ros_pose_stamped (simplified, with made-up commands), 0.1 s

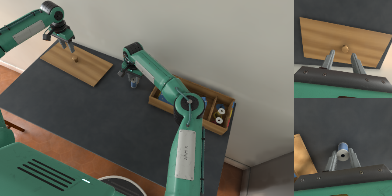R 673 134 898, -1 0 -100, 5 100 0, 31. L 659 503 991, 1 0 -100, 12 99 0, 46. Base. Camera 134 -127 1706, 49 16 -85, 38 -92 5
right_pose: {position: {x: 0.6734, y: 0.1338, z: 0.8980}, orientation: {x: -0.023, y: -1.000, z: -0.001, w: 0.006}}
right_gripper: {position: 0.0309}
left_pose: {position: {x: 0.6593, y: 0.5033, z: 0.9908}, orientation: {x: 0.061, y: 0.998, z: -0.001, w: 0.004}}
left_gripper: {position: 0.0457}
base: {forward: 0.0000, left: 0.0000, turn_left: 0.000}

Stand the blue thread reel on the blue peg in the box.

right_pose: {position: {x: 0.6738, y: 0.1301, z: 0.9087}, orientation: {x: -0.023, y: -1.000, z: 0.000, w: 0.006}}
right_gripper: {position: 0.0269}
left_pose: {position: {x: 0.6594, y: 0.5033, z: 0.9907}, orientation: {x: 0.061, y: 0.998, z: 0.000, w: 0.004}}
